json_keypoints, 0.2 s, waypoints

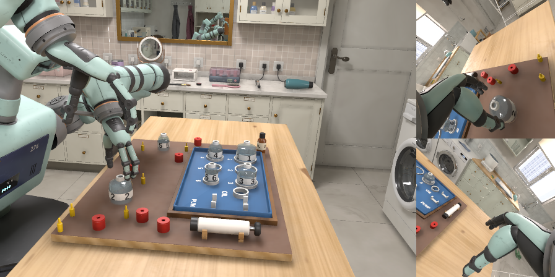R 513 -257 276, 0 0 -100, 100 0 0, 81, tips 13 -10 103, 18 89 104, 3 90 105. L 440 -44 96, 0 0 -100, -83 56 0, 65, tips 12 0 104, 18 -78 106, 3 -78 105. Base. Camera 751 -708 425, -16 93 -33, 98 18 4
{"right": {"points": [512.8, -257.6, 396.0, 462.4, -257.4, 276.1, 563.0, -257.5, 276.0], "thumb": [12.6, -10.3, 103.3], "index": [17.8, 89.0, 104.3], "middle": [3.4, 89.6, 105.3]}, "left": {"points": [440.1, -44.1, 216.3, 404.8, -19.9, 96.3, 475.2, -67.7, 96.2], "thumb": [12.1, -0.2, 104.5], "index": [17.7, -77.9, 105.6], "middle": [3.1, -78.0, 105.3]}, "base": [0.0, 0.0, 0.000]}

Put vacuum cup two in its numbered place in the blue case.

{"right": {"points": [512.9, -257.3, 395.9, 462.6, -257.3, 276.0, 563.2, -257.3, 275.9]}, "left": {"points": [440.3, -43.5, 209.1, 405.7, -19.8, 89.2, 474.5, -66.7, 89.0], "thumb": [12.7, -2.8, 104.5], "index": [17.7, -76.0, 105.5], "middle": [3.1, -75.6, 105.3]}, "base": [0.2, 0.0, 0.000]}
